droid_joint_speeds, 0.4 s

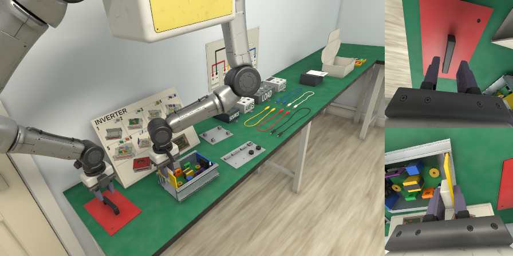R joints -18 0 -63 84 -17 -77 69, 56 79 102, 0 0 -100, 6 100 0, 19. L joints 24 50 -103 99 19 -47 -91, 164 285 80, -1 0 -100, 7 -100 0, 34. Torso joints 682. Base. Camera -550 444 694, 66 -55 -52, -68 -72 -10

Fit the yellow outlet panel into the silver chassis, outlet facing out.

[0.01, -0.01, 0.00, -0.05, 0.00, 0.04, 0.01, 1.00, 0.00, 0.00, 0.00, 0.00, 0.00, 0.00, 0.00, 0.64, 0.000, 0.000, 0.000, 0.000]
